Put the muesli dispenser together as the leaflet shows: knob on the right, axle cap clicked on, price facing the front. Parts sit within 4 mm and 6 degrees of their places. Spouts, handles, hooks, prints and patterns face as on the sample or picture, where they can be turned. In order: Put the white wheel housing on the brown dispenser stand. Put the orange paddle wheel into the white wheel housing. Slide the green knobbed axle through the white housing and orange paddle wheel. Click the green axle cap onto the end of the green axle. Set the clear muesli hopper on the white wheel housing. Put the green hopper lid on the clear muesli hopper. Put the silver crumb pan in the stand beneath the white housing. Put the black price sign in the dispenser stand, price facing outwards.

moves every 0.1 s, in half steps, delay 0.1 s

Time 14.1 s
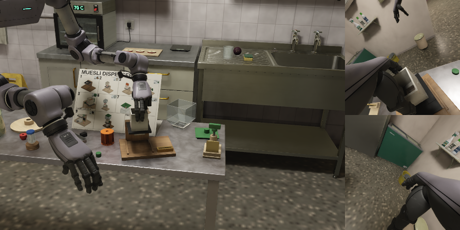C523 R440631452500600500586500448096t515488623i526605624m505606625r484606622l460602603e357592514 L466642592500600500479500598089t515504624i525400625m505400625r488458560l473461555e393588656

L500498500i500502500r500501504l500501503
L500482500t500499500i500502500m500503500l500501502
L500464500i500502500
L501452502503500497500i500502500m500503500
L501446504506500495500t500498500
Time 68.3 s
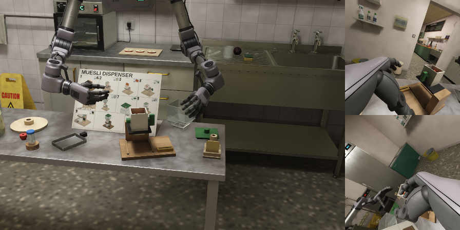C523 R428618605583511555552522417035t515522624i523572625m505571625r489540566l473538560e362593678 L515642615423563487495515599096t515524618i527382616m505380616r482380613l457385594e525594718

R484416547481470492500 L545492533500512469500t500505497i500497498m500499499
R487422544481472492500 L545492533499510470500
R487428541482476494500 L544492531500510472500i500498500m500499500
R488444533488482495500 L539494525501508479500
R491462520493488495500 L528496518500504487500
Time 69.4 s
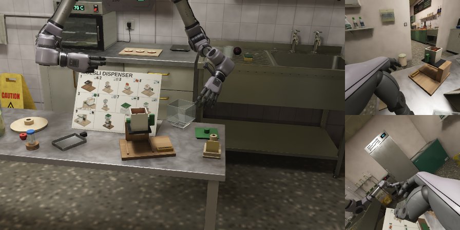C523 R421592621564520574576501435035t515522624i523572625m505571625r489540566l473538560e346585678 L533640627449586495513513598096t515525617i528380616m505380617r482380613l457385594e536590728

B477498483
B462497472
B452496465
B446495460
B446496460
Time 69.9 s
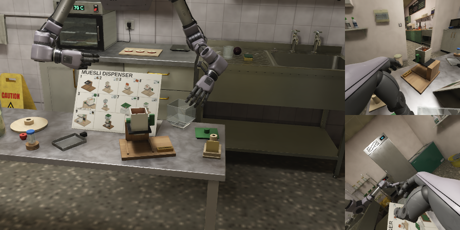C523 R410592636569520569571501429035t515522624i523572625m505571625r489540566l473538560e339586699 L521640634448586499520513597096t515525617i528380616m505380617r482380613l457385594e532590735

B450496463
B461497471
B475498481
B490500493
hold
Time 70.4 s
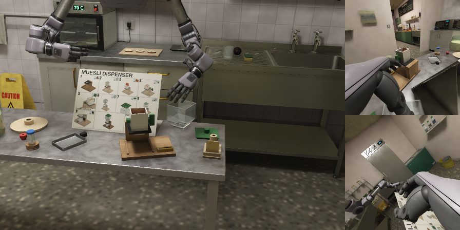C523 R394592663577519561562501421035t515522624i523572625m505571625r489540566l473538560e331585735 L504640648449586505531513594096t515525617i527380616m505380617r482380613l457385594e527590747

hold
hold
hold
hold
L501500502
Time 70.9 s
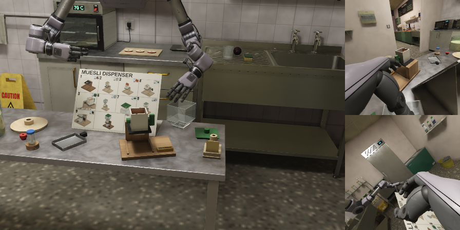C523 R394592664577519561562501421035t515522624i523572625m505571625r489540566l473538560e331586735 L504640648449586505531513594096t515525617i527380616m505380617r482380613l457385594e527590747

L506504511498502494500
L512508521497504487500
L516510529496508480500
L515510531495510475500
L514506530493510472500
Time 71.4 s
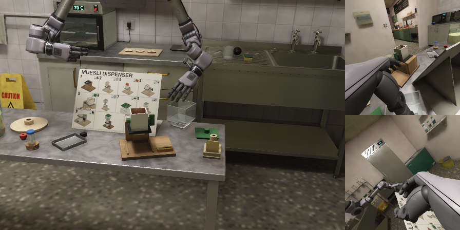C523 R394592664577519561562501421035t515522624i523572625m505571625r489540566l473538560e331586735 L506642652457590505536512593096t515525617i527380616m505380617r482380613l457385594e528589751

L511506530493512469500
L509506526493512469500
L508506519493512469500
L507508515494510471500
L505510512494508474500
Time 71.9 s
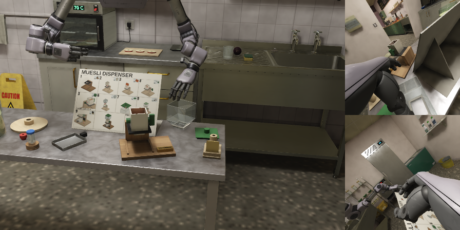C523 R394592664577519561562501421035t515522624i523572625m505571625r489540566l473538560e331586735 L510644659483599502548506588096t515525617i527381616m505380617r482380613l457385594e525590758

L504514507496508480500
L503514503499506486500
L502508499
hold
hold
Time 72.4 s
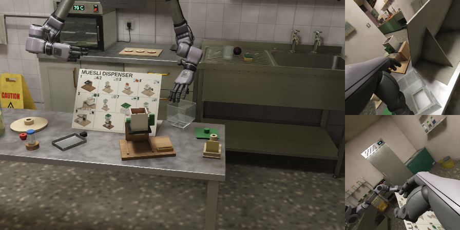C523 R394592664577519561562501421035t515522624i523572625m505571625r489540566l473538560e331586735 L512647661500600500553500585096t515525617i527380616m505380617r482380613l457385594e518593760

L500500500
L498504501
L500520500
L500538500
L500544500
L500542500
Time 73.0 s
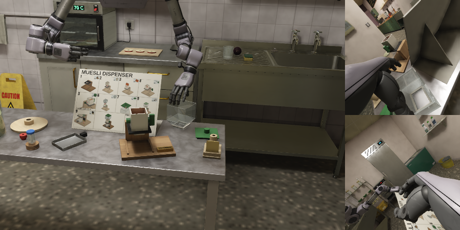C523 R394592664577519560562501421035t515522624i523572625m505571625r489540566l473538560e331586735 L512651661500600500553500585096t515525617i527381616m505380617r482380613l457385594e517594759

L500534500
L500526500
L500514500
hold
hold
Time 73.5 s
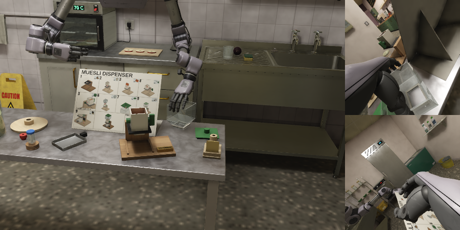C523 R394592664577519561562501421035t515522624i523572625m505571625r489540566l473538560e331586735 L512659661500600500553500585096t515525617i527381616m505380617r482380613l457385594e514595758

Lt500499500i500503502m500501501r500500501l500502501
Lt500495501i499506504m500505503r500504503l501505504
Li499506504m500505504
Lt500495502i499506503m500505503r501505504l501504504
Lt500495503i499506503m500505503r500505503l501505503
Li499505503m500505503r501505503l501505503
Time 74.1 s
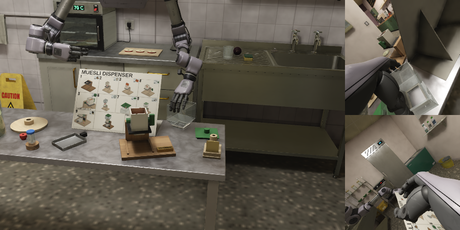C523 R394592664577519560562501421035t515522624i523572625m505571625r489540566l473538560e331586735 L512659661500600500553500585096t515520618i527387620m505385620r483384616l459390598e514595758

Lt500499501i500499500m500504503r501506503l501504503
Lt500505498i500499499m500505503l501503503
Lt500505497m500505502r500504503l501504503
Lm500506501r500504502l500501501
Lt500503499m500505501r500505501
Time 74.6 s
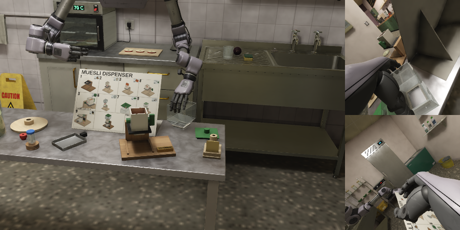C523 R394592664577519560562501421035t515522624i523572625m505571625r489540566l473538560e331586735 L512659661500600500553500585096t515522618i527388621m505393625r484392621l460396602e514595758

Lm500505500r501506500
Lt500495502i500501501m500501501r500502500l500501501
Lt500487505i500505502m500502501
Lt500482506i500508503m500504501r500501500l500501501
Lt499487504i500507502m500507501r500504501
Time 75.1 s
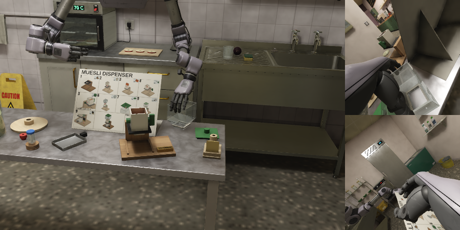C523 R394592664577519561562501421035t515522624i523572625m505571625r489540566l473538560e331586735 L512659661500600500553500585096t515520619i526389621m505396626r484396622l460397603e514595758

Lm500508500r500506501l500503502
hold
Lt497491502m500509501
Li500505502
hold
L499498498t496492502i500505502
L499482498
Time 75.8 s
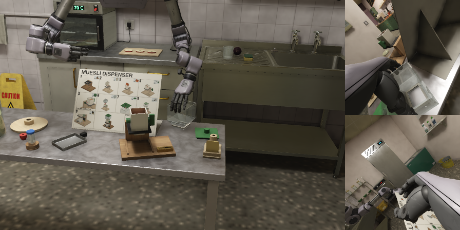C523 R394592664577519561562501421035t515522624i523572625m505571625r489540566l473538560e331586735 L512659661500600501553499585096t516516621i526390622m505395626r484395621l460397603e514595758

L499460496497502500500
L496440483496506498500t496492501i500506502r501507502l501503502
L489430465494512499500
L481422446494516499500
L478424435496520498500t495494501i500505502r501506501
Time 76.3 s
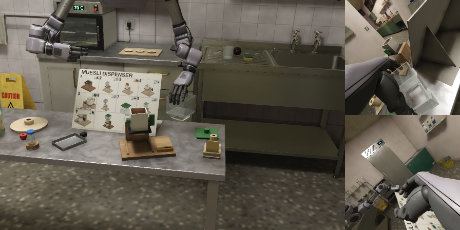C523 R394592664577519561562501421035t515522624i523572625m505571625r489540566l473538560e331586735 L511648657501600498557502582096t516516621i526391622m505395626r484396622l460397603e516594756

L470426429497520500500
L465430426497520500500
L462436425497522500500
L459436425497522500500
L456440425500522500500
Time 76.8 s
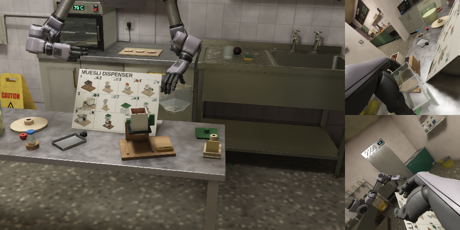C523 R394592664577519560562501421035t515522624i523572625m505571625r489540566l473538560e331586735 L502626636501600494573503568096t514517620i526391622m505396626r484396622l460397603e511595734

L450442424500524500500
L448444424500524500500
L447448427502524499500t498494501i500505501l501504502
L442452426502526499500
L437454427502526499500
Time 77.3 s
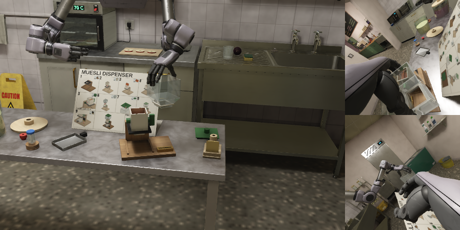C523 R394592664577519561562501421035t515522624i523572625m505571625r489540566l473538560e331586735 L488611615500600495587502549096t515517620i526392622m505396626r484396622l460398603e498587705

L433458431504526499500i501503501m500508500r501506501l500502501
L428464432504528499500
L428478438503526500500
L432496449503526500500
L456516472503518497500
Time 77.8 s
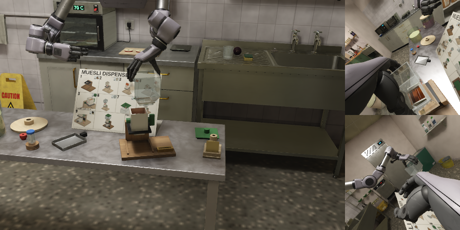C523 R394592664577519560562501421035t515522624i523572625m505571625r489540566l473538560e331586735 L470603597500600499597501526096t515517620i526393622m505396626r484397622l460398603e485566681

L477526488502512499500
L492522499
hold
hold
hold
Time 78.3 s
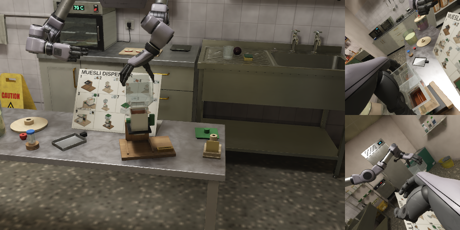C523 R394592664577519561562501421035t515522624i523572625m505571625r489540566l473538560e331586735 L465607594500600500598500518096t515517620i526393622m505396626r484397622l460398603e482557675

Li501503501
L502500499i501503501
Lt498493502i501503501
L502500499i501503501
Li501503501
Li501503501
Li501503501r501507502
L499500498i501503501
L499508498i501503501r501506501
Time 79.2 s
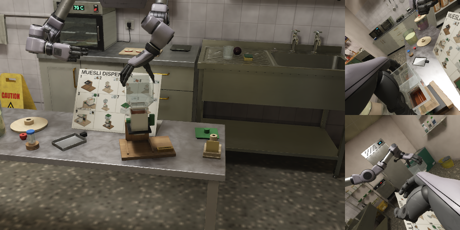C523 R394592664577519560562501421035t515522624i523572625m505571625r489540566l473538560e331586735 L465607594500600500598500518096t515517620i526392622m505396625r484397622l460398603e482557675

L500516500i501503501m500508501
L500520500i501503501
L502518499497500500500i501503501
L500516500i501503502
L500516500i501503502
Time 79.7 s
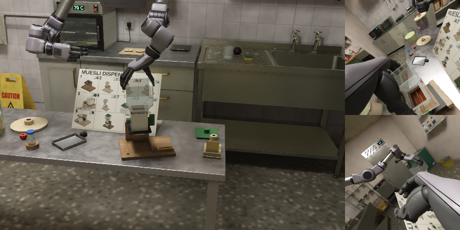C523 R394592664577519561562501421035t515522624i523572625m505571625r489540566l473538560e331586735 L465611594500600500598500518096t515517620i526392622m505396626r484396622l460398603e482557675

L500510500i501504502
Li501506502
L500502500i501506502
Li501505502
Li501505501
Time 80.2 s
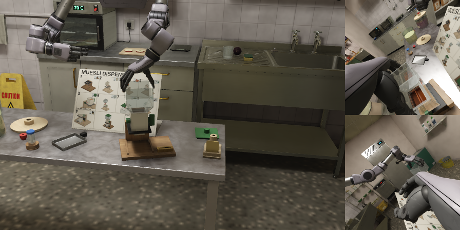C523 R394592664577519561562501421035t515522624i523572625m505571625r489540566l473538560e331585735 L465613594500600499598500518096t515517620i526391622m505396626r484397622l460398603e482557675

Lt498495501i501504501m500506500r501505501l500502501
Lt499498500i500501500m500502500r500502500l500501500
Lt500501500i500499500m500499500r500499500l500499500
Lt500501500i500499500
Li500499499m500499500r500499500l500499499
Lt500500499i500499499r500499500l500499499
Lt500503499i500497498m500497499r500497499l499497498
Lt499508497i501493496m500491495r499492496l498492494
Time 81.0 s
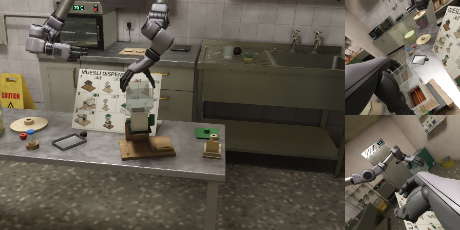C523 R394592664577519561562501421035t515522624i523572625m505571625r489540566l473538560e331586735 L465613594500600499598500518096t516519619i527389621m505394625r484394621l460396601e482557675

Lm500489493r499491495l498492494
L500500500t500503498i500497498r499491495
L500498500t500499500m500496497r499494496
L500484500m500498499
L500468500r500499499
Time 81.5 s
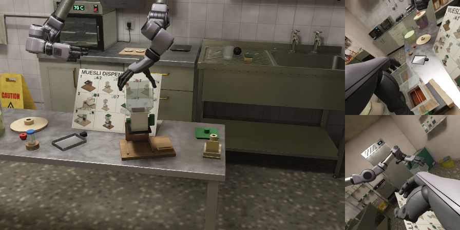C523 R394592664577519561562501421035t515522624i523572625m505571625r489540566l473538560e331586735 L465613594500600499598500518096t515524617i527383617m505382618r483382615l458387595e482557675

L500452500
L500444500i500499500
L500448500
L500460500
L500478500
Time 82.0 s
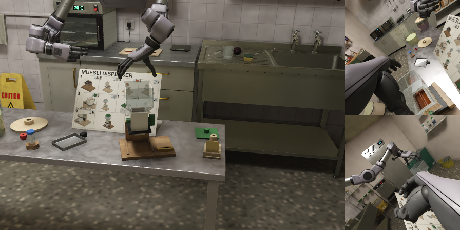C523 R394592664577519560562501421035t515522624i523572625m505571625r489540566l473538560e331585735 L465600594500600498598500518096t515525617i527382617m505382618r483382614l458387595e482557675

hold
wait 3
Lt500499501i500502502m500501501r500502501
Lt500495503i499506504m500504503r502518503l502508505
Lt500491505i499510506m500508505r505560492l508538512
Lt500489505i499511506m500510506r506572464l514567492
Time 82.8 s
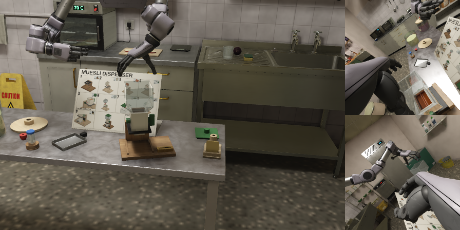C523 R394592664577519560562501421035t515522624i523572625m505571625r489540566l473538560e331586735 L465598594500600499598500518096t515523618i527384619m505383619r483388616l458389597e482557675

Li499507503m500508504r503550449l512562462
Ll506533457
Ll501507475
Ll500501493
L501498502500498500500t500498500i499506501m500502500l500500496
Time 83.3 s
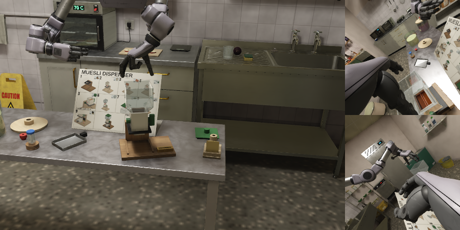C523 R394592664577519560562501421035t515522624i523572625m505571625r489540566l473538560e331586735 L465598594500600499598500518096t515513623i526395624m505393625r489459568l473463566e482557675

L509484505500494500500t500495501i499510501m500506500l500499497
L523474509501490502500t500492501i499511501m500509500
L549482519500482503500t500491501i499510500m500510500
L572500531497476503500t499490500i499510500m500510500
L583518541497472503500t499490500i499510500m500511500
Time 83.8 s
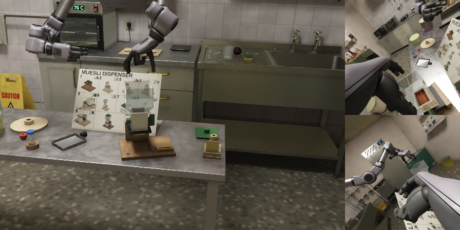C523 R393591664577520560562501421035t515522624i523572625m505571625r489540566l473538560e331585735 L471594596499600498596501526084t516504624i525408625m505403625r489460567l473462560e485562678

L587528545500470503500t500489500i499511500m500511500
L584536545500470503500t500489500i499507500m500511500
L585542547500468503500t500489500i500505500m500511500
L582546546500468503500t500496500i500504500m500505500
L578548544500468503500t500497500m500504500
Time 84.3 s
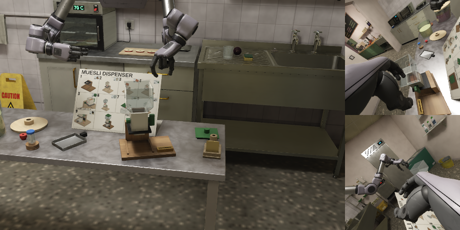C523 R394592664577520560562501421035t515522624i523572625m505571625r489540566l473538560e331585735 L491601607498600496587504549054t515489624i523421625m505418625r489460566l473462560e501579695

L578552544501468502500t500497500
L574554543501468502500t500499500m500501500
L574558543501466502500t500495500i500503500m500503500r500500499l500500499
L571560542501466502500t500499500i500501500m500501500l500500499
L570564541501466502500t500497500i500501500m500501500
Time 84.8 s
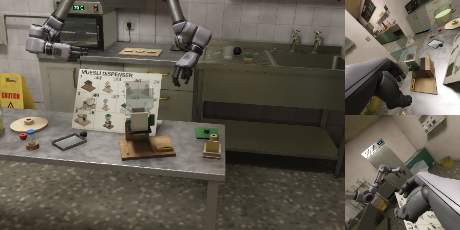C523 R394592664577520560562501421035t515522624i523572625m505571625r489540566l473538560e331585735 L512615619497600496568505574044t515484624i523424625m505424625r489460566l473462560e518587716

L567566538502466499500t500499500i500499500m500499500l500500501
L566572536502464499500t500499500i500499500l500500501
L561574533502466499500t500501500
L558578530503466500500
L554580528502466499500
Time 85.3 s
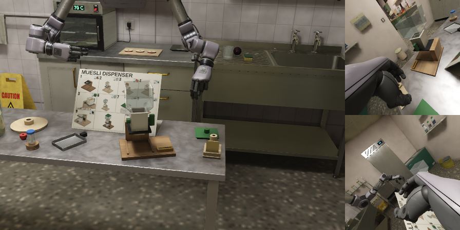C523 R394592664577519560562501421035t515522624i523572625m505571625r489540566l473538560e331585735 L532635631498600497537504593041t515481624i523425625m505425625r489460566l473462560e527588733

L549586525503468497500
L541592521503470497500
L529584513502474496500
L519578508502480496500
L511564504502486499500
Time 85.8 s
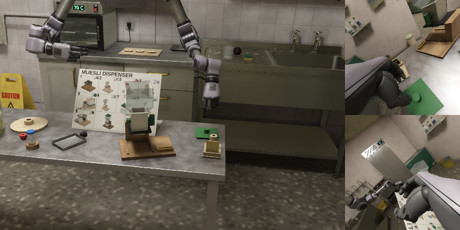C523 R394592664577519560562501421035t515522624i523572625m505571625r489540566l473538560e331586735 L544658637499600499509501600042t515482624i523425625m505425625r489460566l473462560e523591736

L503542500500492500500
L500522500500496497500
hold
hold
hold
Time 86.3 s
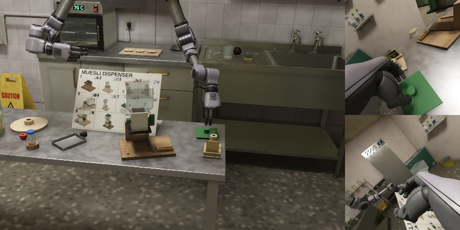C523 R394592664577519561562501421035t515522624i523572625m505571625r489540566l473538560e331586735 L546668638500600500502500600042t515482624i523425625m505425625r489460566l473462560e519592732

L500520500
L500540500
L499544498
L500540497
L500536500
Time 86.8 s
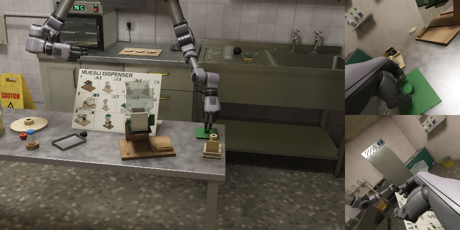C523 R394592664577519560562501421035t515522624i523572625m505571625r489540566l473538560e331586735 L546674638500600500502500600042t515482624i523425625m505425625r489460566l473462560e518591728

L500526500
L500512500
L500504500
hold
Lt500496500i500503500m500503500
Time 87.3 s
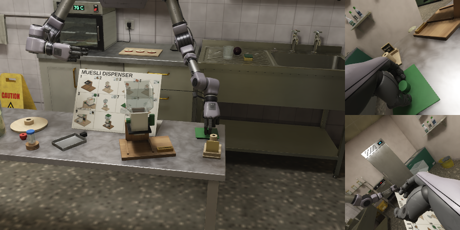C523 R394592664577519560562501421035t515522624i523572625m505571625r489540566l473538560e331586735 L546681638500600500502500600042t515482624i523425625m505425625r489460566l473462560e516590723

Lt500495500i500505500m500505500
Lt500495500
Lt500496500i500505500m500505500
Lt500496500i500505500m500505500
Lt500496500i500505500m500505500
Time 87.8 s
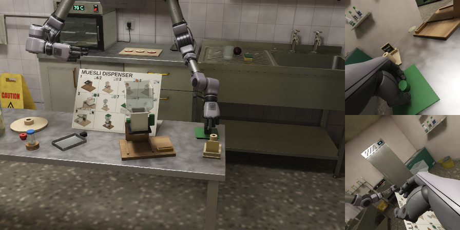C523 R394592664577519561562501421035t515522624i523572625m505571625r489540566l473538560e331586735 L546681638500600500502500600031t515477624i523430625m505430625r489460566l473462560e516590723

Lt500496500i500505500m500505500
Lt500496500i500505500m500505500
Lt500501500i500500499m500505500
Lt501493498i500503499m500502499
Lt502478493i499510497m500508496r500500498l500500498
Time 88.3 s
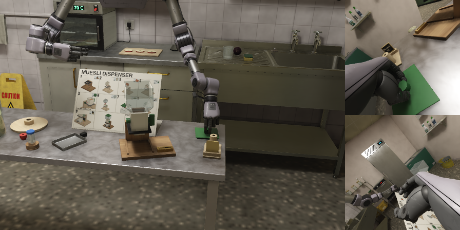C523 R394592664577519560562501421035t515522624i523572625m505571625r489540566l473538560e331585735 L546680638500600500502500600023t515474625i522436625m505437626r489460566l473462560e516590723

Lt503466487i499516495m500513494r500500497
Lt502473491i499514496m500511495r500500497l500500497
Lr500500497
Lt504475491m500512495r500500497l500500498
Li499514495r500500497l500500498
